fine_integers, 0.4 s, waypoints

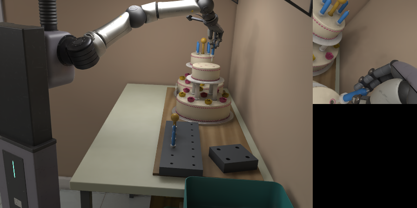R 574 -466 330, 0 0 -100, 98 -22 0, 4, tips 12 32 104, 20 48 105, 5 49 105, -8 36 47. Base. Camera -799 -1044 547, 80 51 -32, 54 -84 3
57378,-46631,32969,24502,19660,16,370,1187,3204,10424,1997,4803,10482,483,4865,10486,-837,3595,4688,0,0,0

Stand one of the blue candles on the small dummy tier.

57118,-46504,31368,24438,19586,144,0,1319,4366,10017,1848,4130,10219,455,4337,10303,-835,3598,4681,-2,6,0
